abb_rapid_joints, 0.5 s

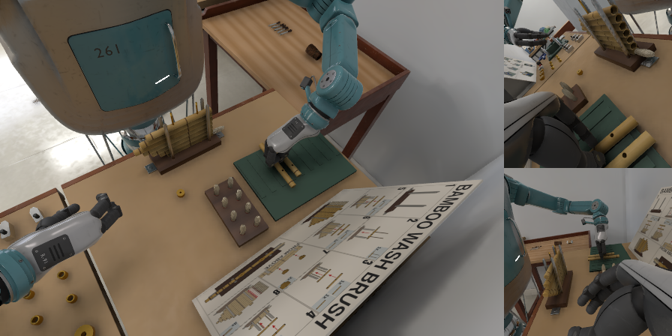R joints 97 59 -109 93 151 -71 -40, 375 -204 133, -71 27 -65, 35 94 0, 28, tips 15 26 124, 24 68 126, 6 68 125. L joints 64 54 -70 103 100 -62 -57, 435 184 28, 0 -2 -100, 6 100 -2, 2, tips 15 -34 125, 16 -59 126, 6 -44 74. Torso joints 264. Base. Camera 678 -138 586, -39 39 -84, 60 79 9
T_ROB_R: MoveAbsJ [97.2,58.8,-108.7,93.4,150.7,-71.1,-40.2], vmax, fine, tool0;
T_ROB_R: g_MoveTo 27.5;
T_ROB_R: Set_thumb [15.1,25.5,124.0];
T_ROB_R: Set_index [23.9,68.0,125.5];
T_ROB_R: Set_middle [6.0,68.0,125.1];
T_ROB_L: MoveAbsJ [63.9,54.3,-69.9,102.8,99.7,-61.5,-57.2], vmax, fine, tool0;
T_ROB_L: g_MoveTo 2.0;
T_ROB_L: Set_thumb [15.2,-34.2,124.6];
T_ROB_L: Set_index [16.0,-58.8,126.0];
T_ROB_L: Set_middle [6.4,-43.5,74.3];
Set_torso [263.6];
Set_base [0.0,0.0,0.0];

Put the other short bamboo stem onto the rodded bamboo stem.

T_ROB_R: MoveAbsJ [97.2,58.7,-108.7,93.3,150.8,-71.1,-40.2], vmax, fine, tool0;
T_ROB_R: Set_thumb [15.1,25.6,124.0];
T_ROB_R: Set_index [23.8,67.6,125.5];
T_ROB_R: Set_middle [5.9,67.7,125.1];
T_ROB_L: MoveAbsJ [59.6,61.8,-70.3,115.6,96.1,-57.0,-52.0], vmax, fine, tool0;
T_ROB_L: g_MoveTo 0.0;
T_ROB_L: Set_thumb [15.7,-38.0,123.5];
T_ROB_L: Set_index [16.0,-54.7,125.0];
T_ROB_L: Set_middle [6.4,-43.7,69.6];
Set_base [0.0,-0.1,0.0];
